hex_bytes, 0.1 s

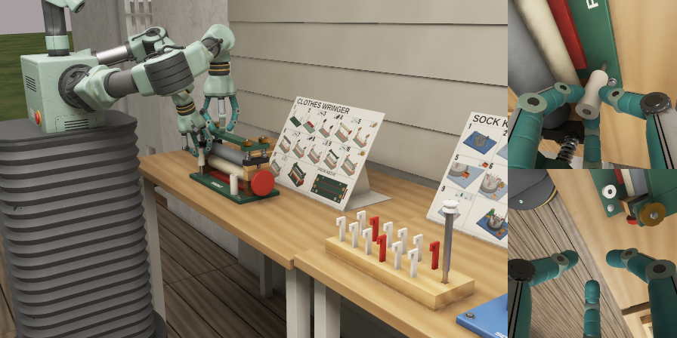R -102 326 1538, -1 100 0, 92 0 -39, 35, tips 0 -26 146, 22 13 147, -22 12 146. L -196 460 1800, 19 95 25, -65 31 -69, 17, tips 0 16 145, 15 -9 146, -14 -8 146. Base. Camera 566, -1 28 96, 100 3 0

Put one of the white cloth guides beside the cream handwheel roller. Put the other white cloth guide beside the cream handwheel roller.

800800800800800800C0A80080080080080080080080080080A82584B84E81F811FC780080C80080D7F47FF800800800800800800
